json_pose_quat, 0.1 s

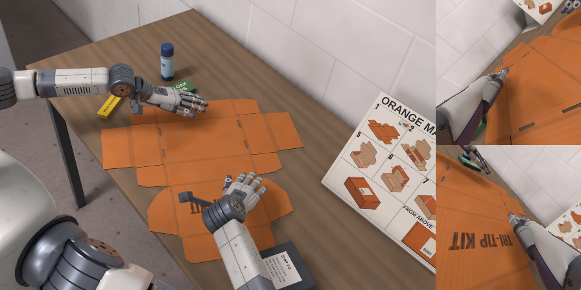R 505 -262 848, 20 3 -98, 96 16 21, 28, tips 55 104 74, 26 140 101, 4 153 102, -18 145 97, -39 120 88. L 676 58 847, 16 -13 -98, -74 64 -21, 28, tips 56 -104 74, 26 -140 101, 5 -153 102, -17 -145 97, -39 -120 88. Base. Camera -109 -531 1798, 60 33 -73, 54 -84 7
{"right": {"position": [0.505, -0.262, 0.848], "rotation": [0.067, 0.642, 0.760, 0.079], "gripper": 0.028, "thumb": [0.055, 0.104, 0.074], "index": [0.026, 0.140, 0.101], "middle": [0.004, 0.153, 0.102], "ring": [-0.018, 0.145, 0.097], "little": [-0.039, 0.120, 0.088]}, "left": {"position": [0.676, 0.058, 0.847], "rotation": [0.045, -0.415, 0.904, -0.094], "gripper": 0.028, "thumb": [0.056, -0.104, 0.074], "index": [0.026, -0.140, 0.101], "middle": [0.005, -0.153, 0.102], "ring": [-0.017, -0.145, 0.097], "little": [-0.039, -0.120, 0.088]}, "base": [0.000, 0.000, 0.000]}

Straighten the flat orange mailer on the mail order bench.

{"right": {"position": [0.505, -0.262, 0.835], "rotation": [0.066, 0.642, 0.760, 0.079], "index": [0.027, 0.143, 0.097], "little": [-0.040, 0.123, 0.085]}, "left": {"position": [0.676, 0.058, 0.834], "gripper": 0.029, "index": [0.027, -0.143, 0.097], "ring": [-0.018, -0.145, 0.097], "little": [-0.040, -0.123, 0.085]}}
